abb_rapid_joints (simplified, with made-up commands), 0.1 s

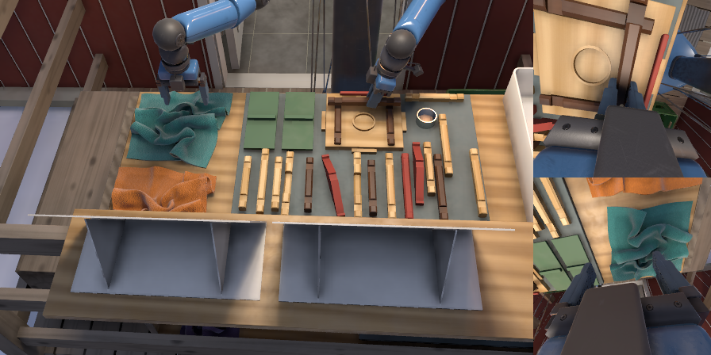R joints 33 19 92 0 -112 -33, 468 -470 218, 0 0 -100, 0 -100 0, 94. L joints -26 -11 101 14 -83 -65, 336 34 70, 0 -26 -97, -100 0 0, 19. Torso joints 845. Base. Camera 1501 -99 1366, -56 -10 -82, -7 99 -7
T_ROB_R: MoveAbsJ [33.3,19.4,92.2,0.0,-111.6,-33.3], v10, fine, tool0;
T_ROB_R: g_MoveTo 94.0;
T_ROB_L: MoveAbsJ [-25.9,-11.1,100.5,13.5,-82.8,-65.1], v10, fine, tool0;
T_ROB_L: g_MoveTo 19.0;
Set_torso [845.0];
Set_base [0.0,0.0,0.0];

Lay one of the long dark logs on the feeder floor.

T_ROB_L: MoveAbsJ [-25.9,-11.0,99.8,13.6,-82.2,-65.2], v30, fine, tool0;
T_ROB_L: g_MoveTo 0.0;
